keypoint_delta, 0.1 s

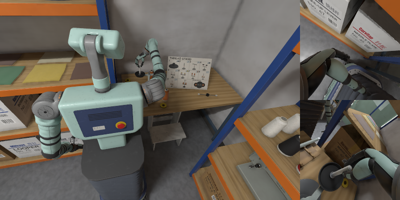R -50 634 1043, 0 100 0, -97 0 -26, 8, tips 13 28 104, 21 49 106, 5 47 106. L -471 1152 569, 87 43 25, 50 -81 -32, 81, tips 13 10 103, 18 -89 104, 3 -89 105. Base. Camera 1657, 4 70 71, 100 -6 0

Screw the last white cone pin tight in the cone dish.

R500500500496501499505501502t500500500i499499499m500496500 L500500500500500500500500500 B500500500
